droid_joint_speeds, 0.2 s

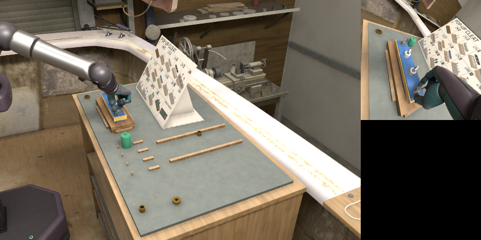R joints 61 58 32 59 12 66 -92, 555 -345 93, 0 0 -100, 71 70 0, 11, tips 15 28 124, 15 64 126, 6 43 74, -10 40 66, -21 39 60. Torso joints 706. Base. Camera 275 -1570 792, 36 78 -52, 91 -42 0

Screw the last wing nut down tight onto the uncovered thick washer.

[0.06, -0.12, -0.03, 0.23, 0.09, -0.30, 0.21, 0.96, -0.005, 0.011, 0.000, 0.000, -0.019, 0.000, 0.000, 0.000, 0.000, 0.000, 0.000, 0.000, 0.000, 0.000, 0.000, 0.000, 0.000, 0.000, 0.00]
